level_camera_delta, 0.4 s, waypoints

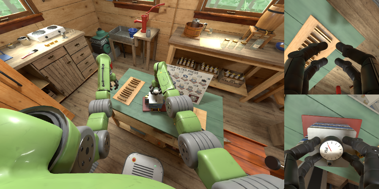R 122 664 521, 0 100 0, 100 0 9, 41, tips 18 -29 147, 18 29 146, -18 29 146, -18 -29 146. L -241 614 530, 0 100 0, -97 0 -23, 14, tips 18 15 146, 18 -15 146, -18 -15 147, -18 15 147. Base. Camera 834, 0 80 59, 100 0 0

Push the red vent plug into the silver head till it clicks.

R500501500500500500495t500505500i500496500m500496500r500504500 L500500500t500499500i500499501m500500500r500500499 B500500500
